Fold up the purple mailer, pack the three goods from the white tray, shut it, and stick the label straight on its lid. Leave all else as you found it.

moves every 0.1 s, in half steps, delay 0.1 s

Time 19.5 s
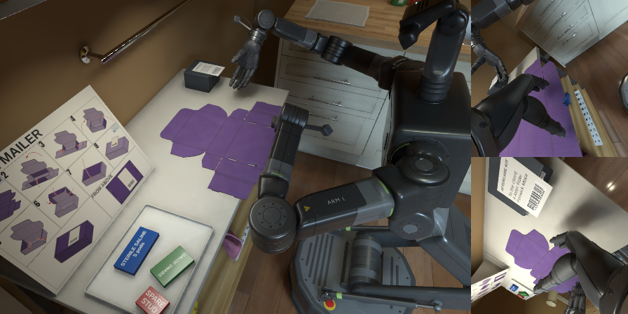C544 R499647508452514413495598519096t515488623i521606624m504606625r487607622l472604602e600639535 L541672440486599507482504402096t515512623i521394624m504394625r487393622l472396602e522637338

R505558514448486527500 L508520495508500521500
R503548510458488524500 L506520495509500527500
R503534506471492517500 L506520495511500531500
R499514494487496509500 L506518495513500529500
R499504486 L506514495511500527500
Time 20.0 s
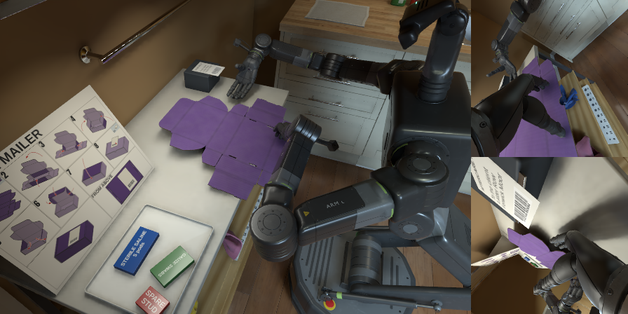C544 R500657511461476411477596484096t515488623i521606624m504606625r487607622l472604602e599652530 L542678440466593514481508402096t515512623i521394624m504394625r487393622l472396602e524643337

R493498473500498500500 L504510498508500519500e506514497
R488498463
R481498448
R475498432 L500500498
R470496415
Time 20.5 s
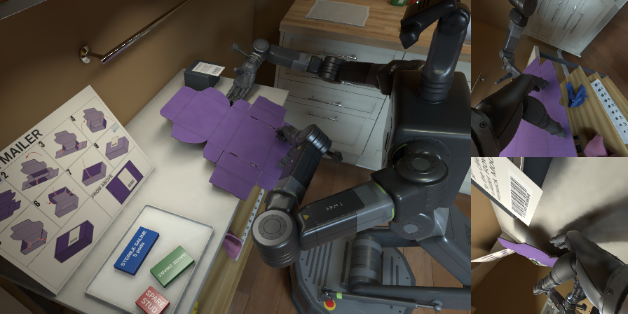C544 R497657503462475411477596483096t515488623i521606624m504606625r487607622l472604602e597654528 L542679440457588518480510403096t515513623i521394624m504394625r487393622l472396602e525645337

R467496403
R472498414e478508482 L500494498497500492500
R485498451 L498486498492500479500
L496478500489500469500
L494470503487500465500
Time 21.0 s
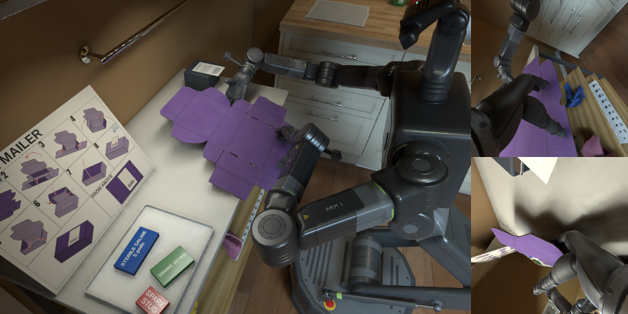C544 R491657486462475411477596483096t515488623i521606624m504606625r487607622l472604602e594655525 L542678439464592515481508402096t515513623i521394624m504394625r487393622l472396602e524641337

L492462505489500467500
L488452505489500471500
L480452506494502482500
L469460509498504498500
L451472515504506518500
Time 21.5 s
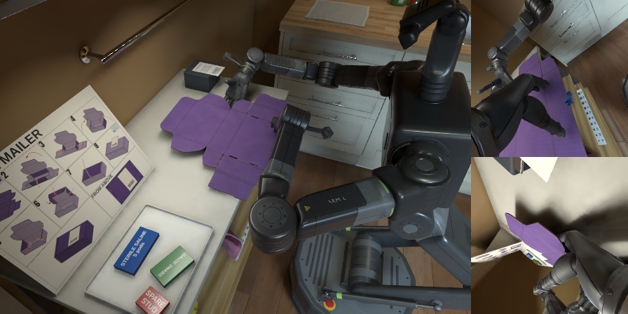C544 R491657486462475411477596483096t515488623i521606624m504606625r487607622l472604602e594655525 L539669440485599507481504402096t515513623i521394624m504394625r487393622l472396602e522634339

L430482521510510537500
L420488522513514549500e500492498
L420494522513514555500
L442500520513510551500
L467508517512506545500
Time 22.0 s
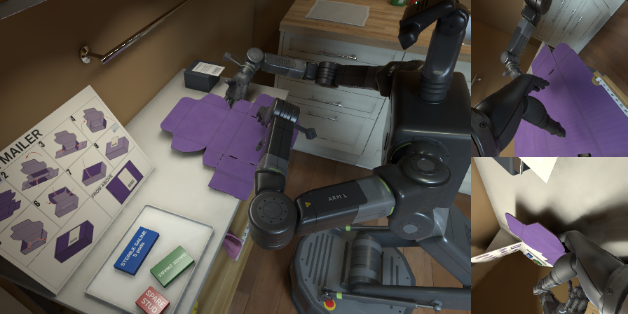C544 R491657486462475411477596483096t515488623i521606624m504606625r487607622l472604602e594655525 L521666446455588517471504404096t515513623i521394624m504394625r487393622l472396602e521633339

L490520517511502535500
L500530518511500527500
L506536516510500519500
L507534509505500514500
L504530504503500508500
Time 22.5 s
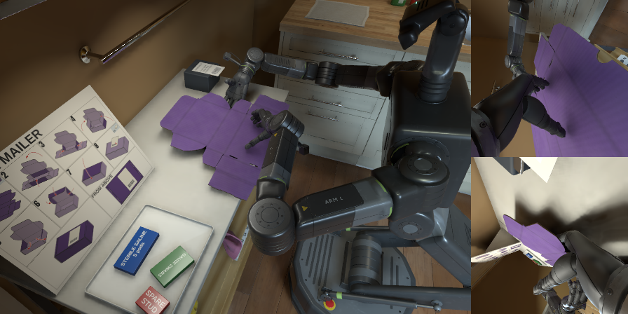C544 R491657486462475411477596483096t515488623i521606624m504606625r487607622l472604602e594655525 L518671450436572525468504405096t515513623i521394624m504394625r487393622l472396602e523642340

L502528500
L502526500500500502500
Lt503498501
R500496498 Lt505498501
L498514498t507497502i504499500
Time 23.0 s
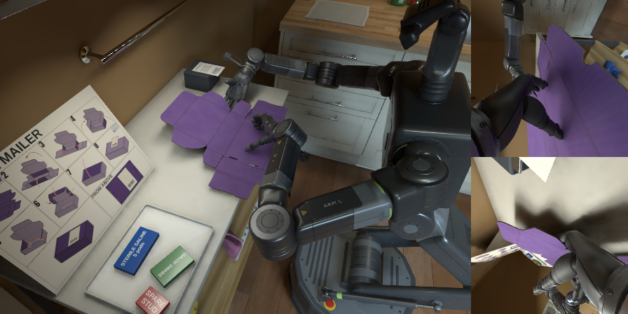C544 R491657486462475411477596483096t515488623i521606624m504606625r487607621l472606601e594656525 L518674451433569526468505405096t510514622i517395624m504394625r487393622l472396602e523645340

Lt508496502
R502494498500500504500l500498501 Lt509496502i505498500
R512490497502498524500 Lt510496502
R524488496504496546500i500499500 Li506498500
R534484495508494560500r500498500 Lt511495502i506498500
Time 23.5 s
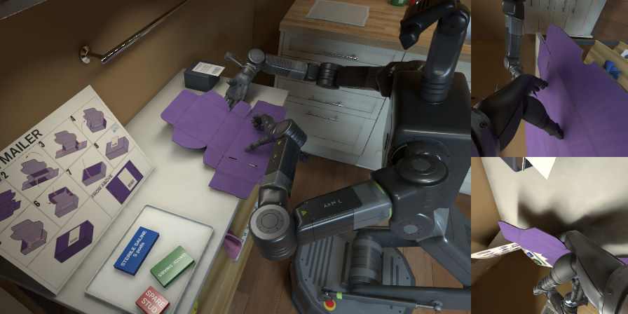C544 R493656486467471410464592484096t515488623i521606624m504607625r487608621l472604602e597659525 L518675451433569526468504405096t512514622i518395624m504394625r487393622l472396602e523645341

R540482494510492563500l500499501 Lt511495502i507498500
R543478492512488563500r500498501 Lt511495502i507499500
R545478490514486561500i500498501m500498501 Lt511495502i507499500
R547484487516484561500m501497501l500501500 Lt511495502
R547490487516484561500i500497501r501498501
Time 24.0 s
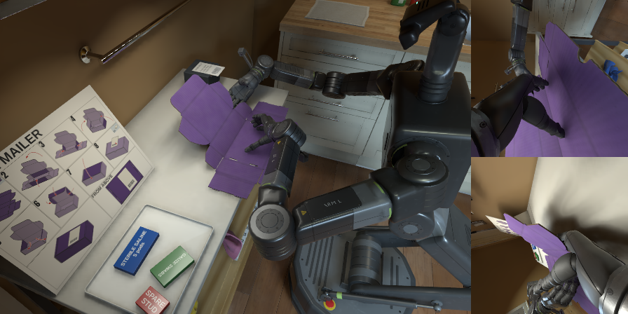C544 R502653484489469406427567487096t515488623i521607623m504609625r487608621l472603603e603667524 L518675451432569526468504405096t514513623i521393624m504394625r487393622l472396602e523645341

R547498487516482561500m501496501r501498501e511524487
R547500487518480561500i500497501m500496501 Lt510495502
R545506488518480559500i499496501r500500499 Li505501500
R541512488518480559500m499496500
R537522490518480559500 Lt511495502i504502501
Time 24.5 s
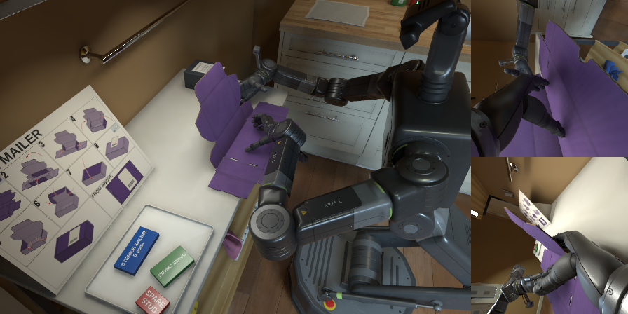C544 R515653482517486402404522480096t515488623i521606624m505606626r488606622l472603603e606673520 L518674451433569526468505405096t515512623i522392623m504394625r487393622l472396602e523644340

R531528493520478558500m499497500
R522526498521476556500i499496501m499498500
R512522503525474554500i499494502
R507518505529474551500i499493502 Li503503501
R507516507531474551500i499491502m500501500
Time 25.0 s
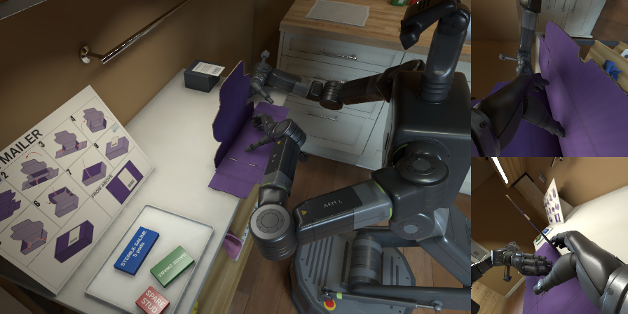C544 R520661482535517408409483462096t515488623i521605624m504604625r488606621l472603603e598672516 L518674451432569526468504405096t515512623i522393624m504394625r487393622l472396602e523644341

R507514505531476553500i499490502m500502500
R505512506531476553500i499491502
R503510506529478555500i500490503 Li503504501
R499508508529480555500i500489503m500501500e478468504
R499506506529484553500i500491502e491476509 Lt511495501i502504501
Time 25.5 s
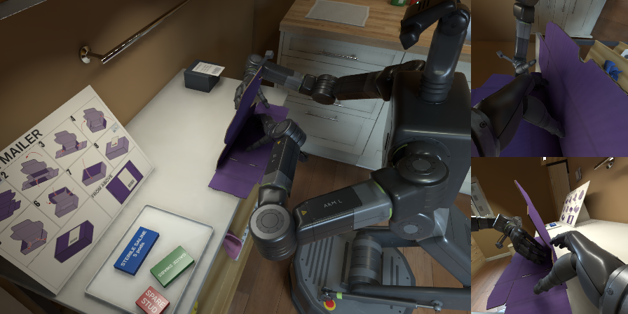C544 R520665484535554424432458440096t515488623i520598626m504606625r488606621l472603603e591665516 L518674451433569526468504406096t515512623i522393623m504394625r487393622l472396602e523644341

R501504506529490551500 Li502505502
R504500502529498549500i500495501
R508500501525504546500 Li502507502
R510498501516508539500 Lt512494502
R510502501507508529500i501493501 Li502507502
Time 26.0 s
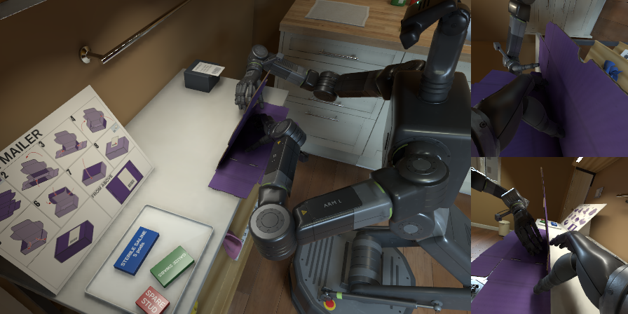C544 R520666486510578438451449429096t515488623i519600626m504606625r488606621l472603603e595666519 L518674451433569526467504406096t514513622i521393623m504394625r487393622l472396602e523644341

R508506503496506522500 Li502510503
R509510505488504517500i502493501 Li502512504
R509512505489502511500 Lt512493502i502513504
hold
Ri502496501 Li502512503
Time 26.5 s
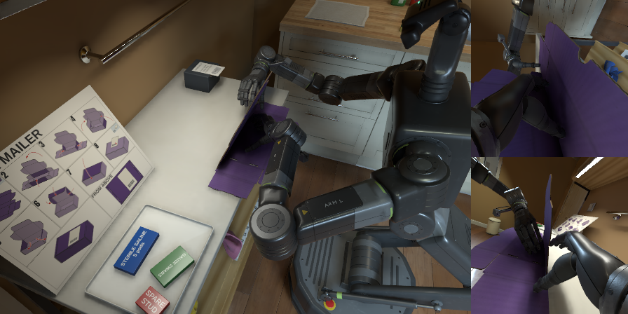C544 R521666487497576435456441432095t517491624i520596626m504606625r488606621l472603603e600669520 L518674451433569527467504406096t515513623i521396625m504394625r487393622l472396602e523644341

Rt497496498i503496501 L500514496498498496500
hold
Rt497495498i502494502 Lt512492502i503511502
Rt496495498
Rt496494498i502495501 Li503511502
R501514494i502496500 Li503513503
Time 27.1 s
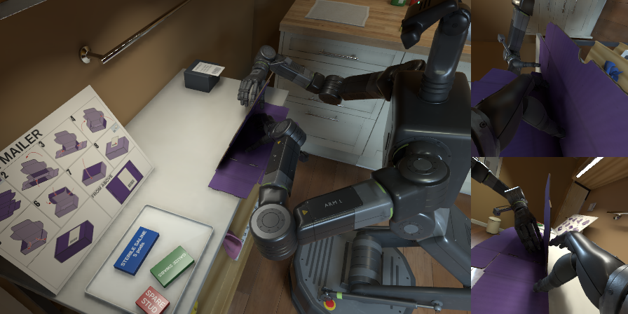C544 R521666487497576436456441432096t516490623i521596627m504606625r488606621l472603603e600669520 L518674451433569527467505406096t515513623i520398625m504394625r487393622l472396602e523644341

Ri502498500 Lt512492502
Rt496494497i502499500 Lt512492502
Li504511502
Rt495494497i501499500 Lt512491502i504510502
Rt496494498
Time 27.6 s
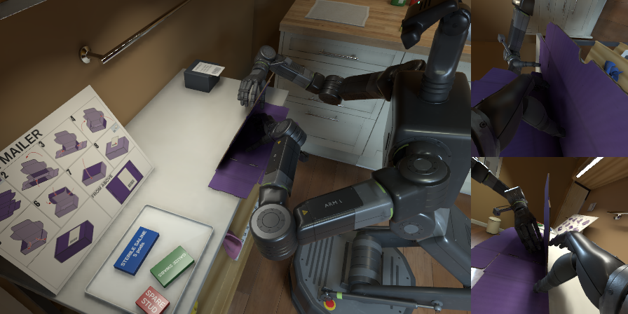C544 R521666487498576436455441432096t517490623i521596626m504606625r488606621l472603603e600669520 L518674451433569527467505406096t516513623i520400625m504394625r487393622l472396602e523644341

Rt498495498i501498501 Lt511492502i504511503
Rt494496498i501497501 Lt511493502
Rt498495498i501498500 Lt510492502i503509502m500501500r500501500
Rt493496498i501499500 L500510496t502487502i501508500m500507500r500506500l500504502
Rt497495498i501500500 L500500496t500482502i501510500m500512500r500512500l500509504
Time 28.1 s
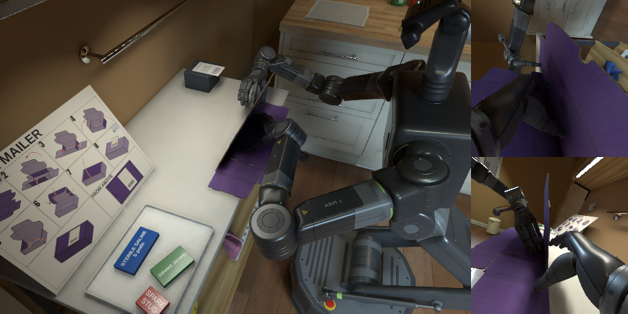C544 R521666487497576435456441433096t517490623i521596626m504606625r488606621l472603603e600670520 L518674451433569527467505406096t516512623i520400626m504394625r488394622l472396602e523644341

Rt493495497i501498501 L501490492i501511499m500512500r500512500
Rt496494497i501499500 L503480486t501487500i501511500m500512500r500512500
Rt499493497 L507476463t500491500i500504500m500504500l501506503
Rt496493497 L514478436t501472497i500514500m500510500r500507500l501508503
Rt494493497i500498501 L509486403t503459491i500522498m500514499
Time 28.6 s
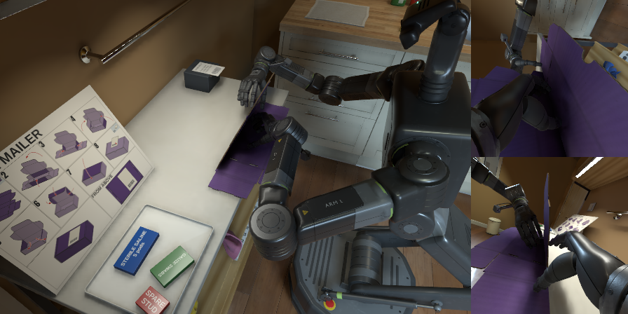C544 R521666487498576435456441433096t518491622i521597626m504606625r488606621l472603603e600670520 L519671447433570525468504405063t515490625i521413626m504410625r488411622l472406608e524641335

Rt498493497i500497501 L500492377t500505500i501500500m500501500r500502500e552468368
Rt494493497i500498500 L487496365t499522502i500490500m500497500e572458352
Ri501500500 L479498363
L474496376499492490500
Ri501499501 L469492390498478476500
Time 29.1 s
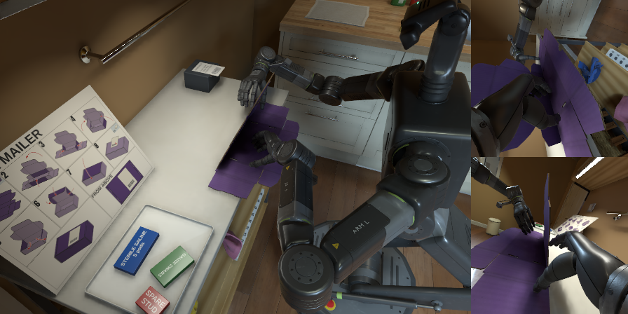C544 R521666487497576435456441433096t517490622i521596626m504606625r488606621l472603603e600670520 L517669417434570525468504405060t515490624i521415625m504415625r488414622l473412609e542632302

Rt495493497i501500500 L468488415497466464500
Rt499492497 L468486435496458456500
Rt495492497i501501499 L473484450498454454500
Rt496492497i501502500 L476486458498452454500
Ri501501500 L478488464498452454500
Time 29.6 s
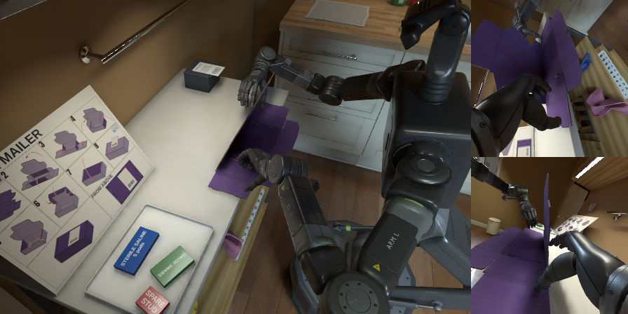C544 R521666487497576435456441433096t517489622i521597626m504606625r488606621l472603603e600670520 L511667398454589507500508400061t515491624i521415625m504414625r488414622l473412609e549627295

Rt494492496i501501500 L481490470498452454500
Rt495492496 L484490479500450458500
Rt494492496i501501499 L487494489500448462500
Rt496491496 L486498503505446465500e476492522
Rt494491496 L484500518511446471500
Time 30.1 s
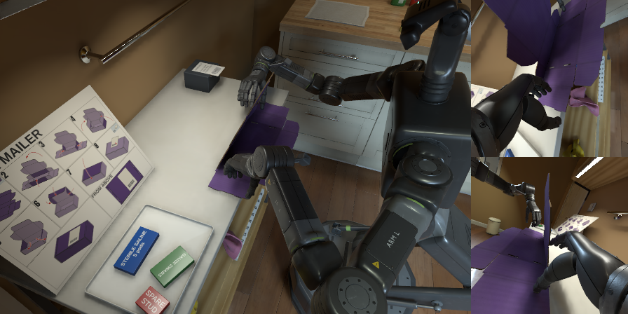C544 R521666487498576435456441433096t517489622i521598626m504606625r488606621l472603603e600670520 L508666392489599495543500410062t515491624i521415625m504414625r488414622l473412609e545626298

Rt496490496i501498501 L480502526516444474500
L479506532520442476500
Rt496490496i501497502 L477508534520442480500
Rt494490495i501499500 L478510538522442482500
Rt498490496 L483512532519452486500
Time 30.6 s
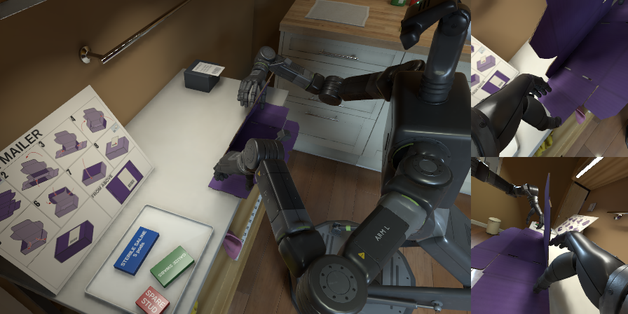C544 R520666487497576435456441433096t517489622i521597627m504606625r488606621l472603603e600670520 L503668399509599509579499439062t515491624i521415625m504414625r488414622l473412609e540627304

Rt494490495i501501499 L488518521513468491500
Rt495490495i501504498 L495522511506484495500
Rt494490495i501506498 L501528506
R506512497500498500500t496489495i501508497 L502522502
R508514495506496499500t494489496i501509497 L502516502
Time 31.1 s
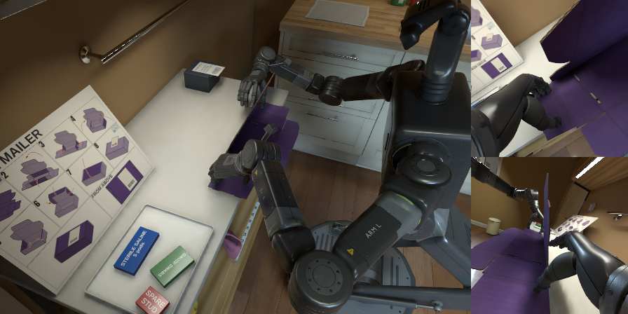C544 R520666486497576435456441433096t517489622i521597627m504606625r488606621l472603603e600670520 L501673403512597519589498455061t515491624i521415625m504415625r488414622l473412609e538630306

R513518489518490498500t497489496i502510497 L502512500500500500500
R516522482528484497500t496488495i502510496 Lm500499501
R516524478534484497500i502508497
R512526481534486499500i502505498
R511526485532488501500t499489495 Lr499498501
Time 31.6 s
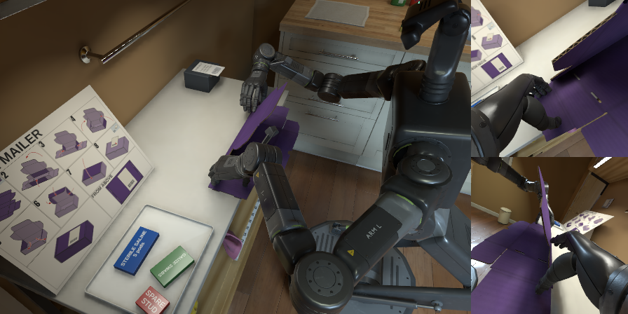C544 R523668483504588452462457418096t511486621i521606624m504606625r488606621l472603603e597666521 L501673403510598520589500455061t515492624i521415625m504416625r488415621l473412609e539631306

R507524489526490501500t498492496
R507522493520492502500t498494497 Lm500498501
R507522491518492500500t499498499i501500500 Lm500497501r499497501
R507522489516492500500t501501501i501497501
R505522487514494499500t502503502i502494503 Lm500497502
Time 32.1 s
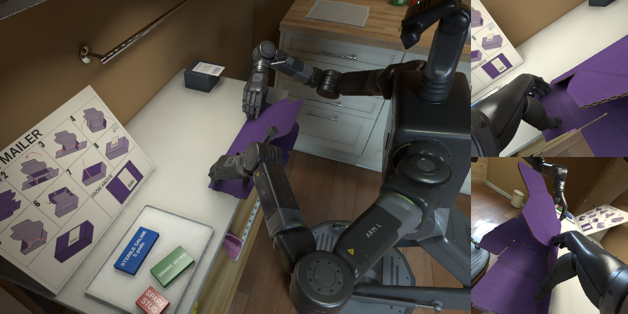C544 R524670483504595468469471409096t510479618i520613621m504606625r488606621l472603603e596664522 L501673403509598520590500456061t515492624i521415625m504416625r487416622l473412609e539631306

R503522488512496499500t502505503i502492503
Rt502507503i502491504 Lm500497501r499497500
R503520492t503508503i502488505 Lm500496501
Rt503510503i502486505
Rt503511503i502485505 Lr500497500
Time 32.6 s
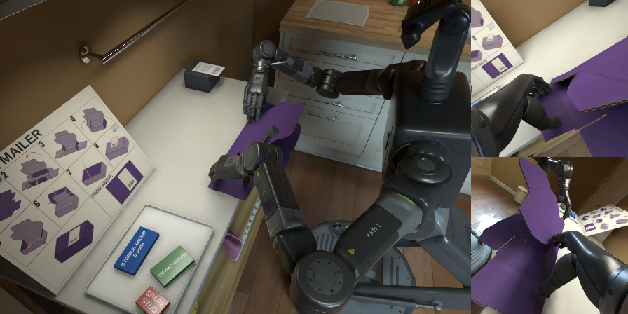C544 R525671483503596472471474408096t513482620i521613621m504606625r488606621l472603603e595663522 L501673403509598520590500456061t515492624i521415625m504415625r487414622l473412609e539631306

Rt503509503i502485506
Rt503507502i502484506
Rt503506502i502483506
Rt503507502i502482506
Rt503507502i502482505 Lm500496501r500499500
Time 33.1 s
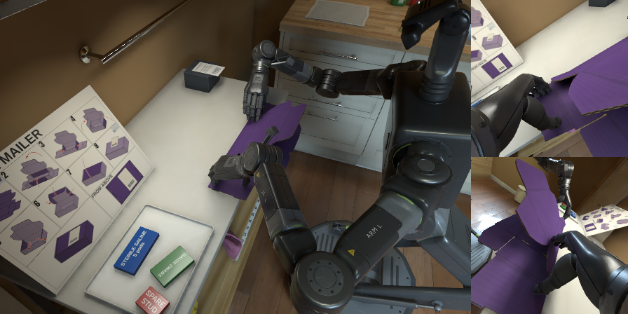C544 R524671482503596472472474408096t515488622i521610623m504606625r488606621l472603603e595663521 L501673403509598520590500455062t515492624i521415625m504415625r487413621l473412609e539631306

Rt502508502i502482505
Ri502482505
Rt502507502i502481505 Lr500500501
Ri501480505 Lm499496502
hold
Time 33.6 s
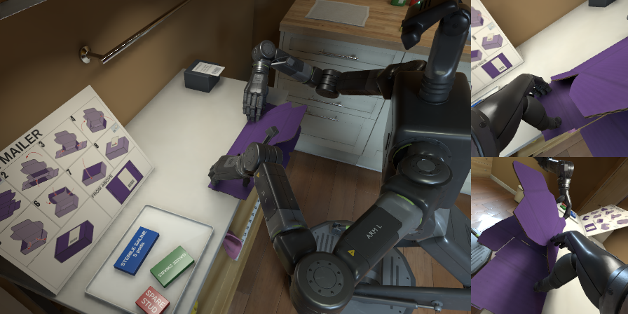C544 R524671482503596473472475408096t516492624i521609623m504606625r488606621l472603603e595663521 L501673403510598520590500455062t515492624i521415625m505415625r488413622l473412609e539631306

Rt501505501i501479505 Lr500501500
Rt501504501i501480505 Lm499495501
Rt500503500i501481505
Rt500502500i501482505
Rt500501500 Lm499495501r500501500
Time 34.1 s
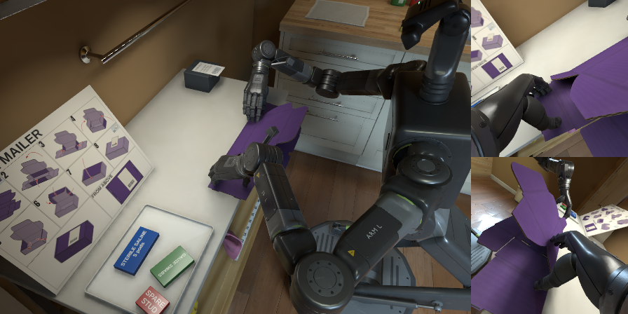C544 R524671482503596473472475407096t516493624i521608623m504606625r488606621l472603603e595663521 L501673403509597520589500455062t515492624i521415625m504415625r488413622l473412609e539631306

Ri501483504
Rt499499499
hold
Lr500502500
Lm498495501
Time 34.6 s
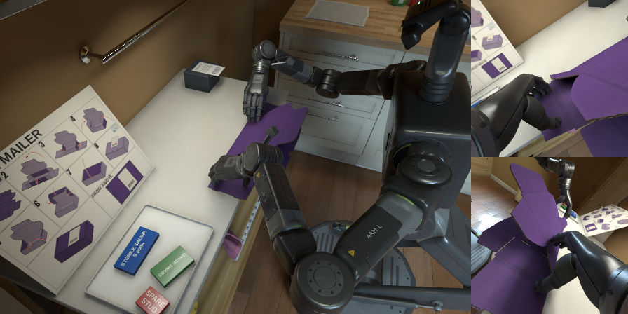C544 R524671481503596473472475407096t516492623i521608623m504606625r488606621l472603603e595663521 L501673403510597520589500455062t515492624i521415625m504415625r487413622l473412609e539631306

hold
hold
hold
Rt499500500 Lm499495501
hold
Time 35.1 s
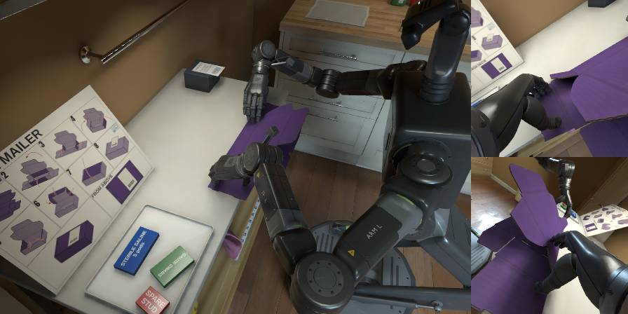C544 R525671481503596473472475407096t516492623i521608623m504606625r488606621l472603603e595663521 L501673403510597520589500455062t515492624i521415625m504415625r487414622l473412609e539631306

Ri501484504
hold
R504522502
R508522499504500498500 Lm499494502
R512524497506500497500
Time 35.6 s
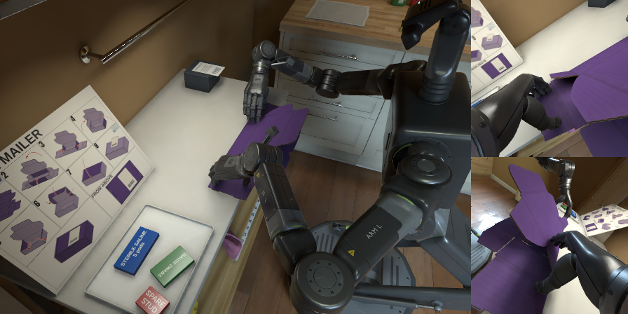C544 R525671481503596473472475407096t516492623i522607623m504606625r488606621l472603603e595663521 L501673403510597520589500455062t515492624i521415625m504415625r487414622l473412609e539631306

R514524495508500497500
R516524494508500497500
R514524495508500497500
Rt503500500
Lm500494501
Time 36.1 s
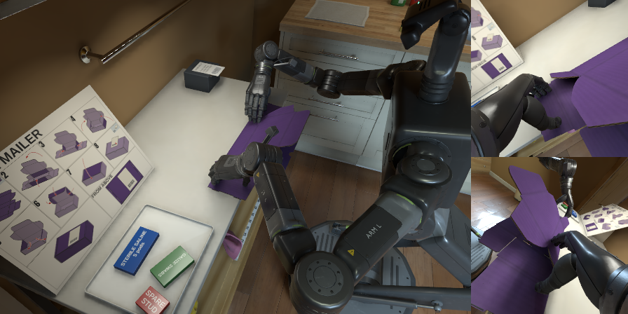C544 R526671481502597475471476407096t514492623i519608623m504606625r488606621l472603603e597664522 L501673403510597520589500455062t515492624i521415625m504415625r488415622l473412609e539631306

Ri504484504 Lr500499500
Rt503500500 Lm500493501
R506524497t504500500 Lm500493502
Rt504500501i505484505
hold
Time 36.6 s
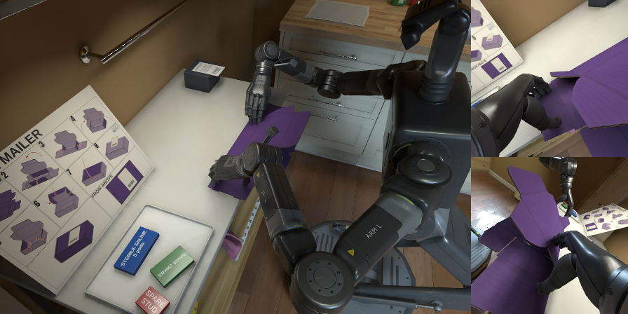C544 R526671481502597475471477407096t514492622i520607623m504606625r488606621l472603603e597664522 L501673403510597520589500455062t515492624i521415625m504415625r488415622l473412609e539631306

Rt504500500
Rt504500500i504484504
Rt505500500 Lr499499500
Ri504484504
hold
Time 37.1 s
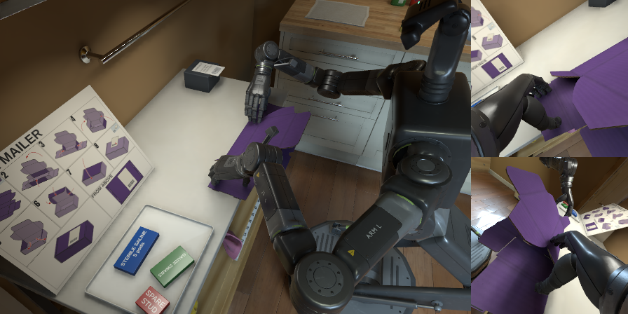C544 R526671481502597476471477407096t515491622i521607624m504606625r488606621l472603603e597664522 L501673403510597520590500455062t515492624i521415625m504415625r488414622l473412609e539631306

Lm499493501r500499500
hold
Rt505500500
hold
hold
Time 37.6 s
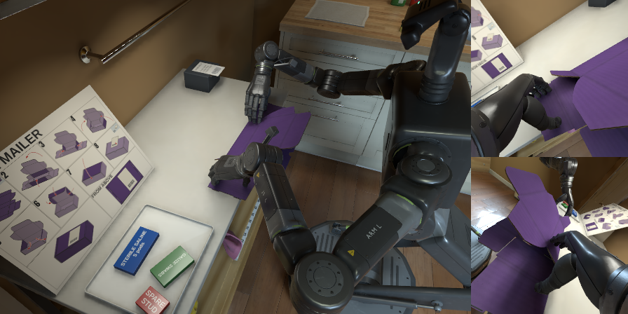C544 R526671481502597476471477407096t515491622i521607624m504606625r488606621l472603603e597664522 L501673403510597520589500455062t515492624i521415625m504415625r487414621l473412609e539631306

Rt506500501
Lm498493502
hold
Rt506500500 Lr501500500
hold
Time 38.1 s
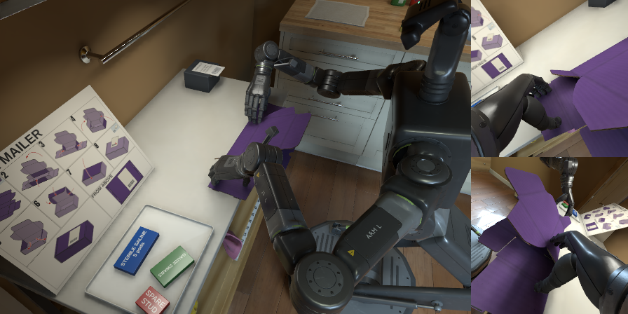C544 R526671481502597476471478407096t515491623i521606624m504606625r488606621l472603603e597664522 L501673403510597520589500455062t515492624i521415625m504415625r487414621l473412609e539631306

hold
hold
Lr499500500
Rt503500500
Ri502485504
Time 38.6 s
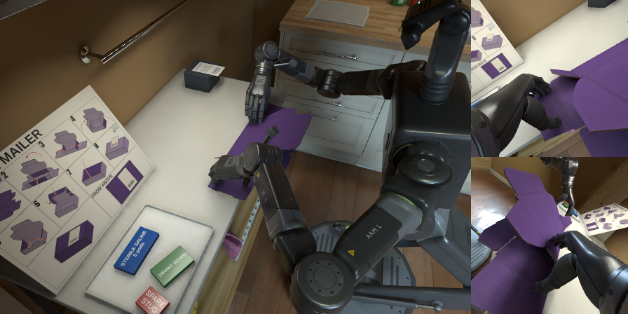C544 R526671481502597476471478407096t517491623i522606624m504606625r488606621l472603603e597664522 L501673403510597520589500455062t515492624i521415625m504414625r488414621l473412609e539631306

R506522501502500496500
R506518503495504494500t503500500i501485504 Lm499493501
R507512505485508493500t502500500
R505506510475512492500
R503504512469512493500
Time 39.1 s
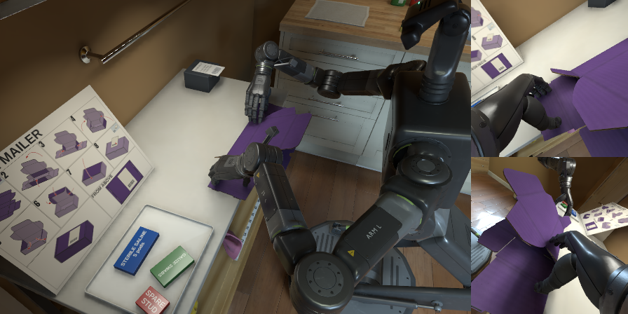C544 R526671481503596471468474409096t514492623i523601626m504606625r488606621l472603603e598665522 L501673403510597520589500455062t515492624i521415625m504414625r487414621l473412609e539631306

R501502512465512495500i500493501
R499500512464512497500t506499500i500496500 Lr501501500
R500500516462516502500t507499501i499500500
R500502518460522506500e546538498
R500500516464528505500i499501500
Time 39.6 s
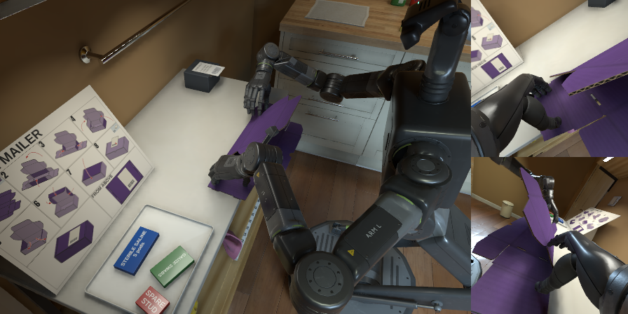C544 R526668484499585448459452422092t515494623i522594627m504606625r488606621l472603603e603670522 L501673403510597520589500455062t515492624i521415625m504415625r488414621l473412609e539631306

R499498510474528500500i499501499 Lm499493502
R492492503493522491500t504497499i499502499
R486486497510514483500i500505499 Lr499500500
R478476500522500480500t500497499i500503500
R473474511524484480500t495496500i500507499
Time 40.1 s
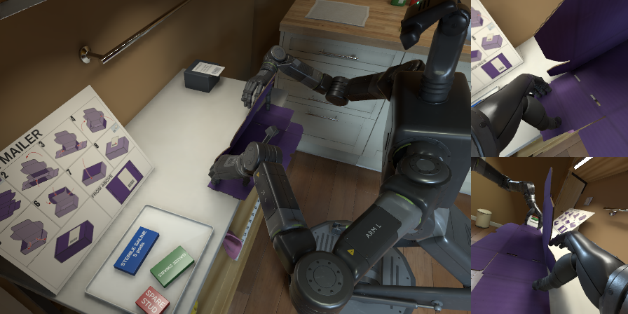C544 R524666486493581442446448434094t521492623i521597626m504606625r488606621l472603603e607671523 L501673403510598520589500455062t515492624i521415625m504415625r488415621l473412609e539631306

R470474519522480478500t495496500i500506498
R470476521520486474500 Lm500494502
R474478523518494474500
R480482524516500476500t499500500i500504499
R491488529515506485500
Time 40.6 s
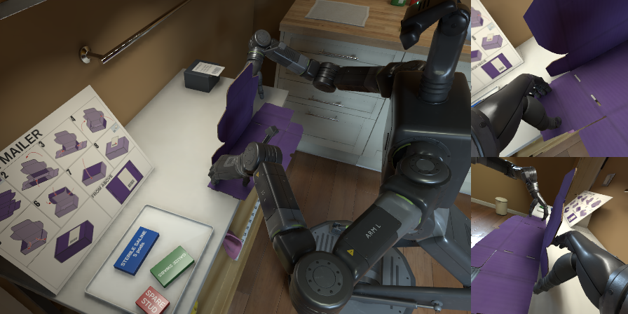C544 R518660491517590459445474421096t516488623i521601626m504606625r488606621l472603603e589653522 L501673403510597520589500455062t515492624i521415625m504415625r487415621l473412609e539631306

R504492538517510492500
R519494552518516504500
R532496561521520512500
R529498547515516511500 Lm499492501
hold
